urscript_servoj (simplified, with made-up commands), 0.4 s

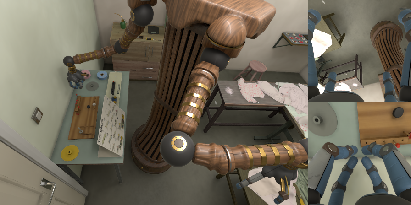R joints -75 -34 93 80 34 -84 -26, 413 -685 160, -1 0 -100, 100 3 -1, 20, tips 0 -20 179, 20 0 179, 0 20 179, -20 0 179. L joints 15 83 87 125 -86 -97 21, 218 689 602, 0 0 -100, 94 -34 0, 195, tips 0 110 179, 110 0 179, 0 -110 179, -110 0 179. Torso joints 756. Base. Camera 734 451 1339, -48 -38 -79, -71 70 10
right: servoj([-1.3019, -0.6001, 1.6312, 1.3876, 0.6006, -1.4617, -0.4511])
right: rq_move(229)
right: set_thumb([0.000, -0.020, 0.179])
right: set_index([0.020, 0.000, 0.179])
right: set_middle([0.000, 0.020, 0.179])
right: set_ring([-0.020, 0.000, 0.179])
left: servoj([0.2535, 1.4405, 1.5153, 2.1882, -1.4964, -1.6931, 0.3592])
left: rq_move(0)
left: set_thumb([0.000, 0.110, 0.179])
left: set_index([0.110, 0.000, 0.179])
left: set_middle([0.000, -0.110, 0.179])
left: set_ring([-0.110, 0.000, 0.179])
set_torso([0.756])
set_base([0.000, 0.000, 0.0000])

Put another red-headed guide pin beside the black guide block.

right: servoj([-1.4805, -0.6456, 1.7051, 1.2358, 0.6502, -1.3795, -0.4282])
right: set_middle([0.000, 0.019, 0.179])
left: servoj([0.2559, 1.4410, 1.5155, 2.1901, -1.4950, -1.6933, 0.3551])
set_base([0.000, 0.000, 0.0002])
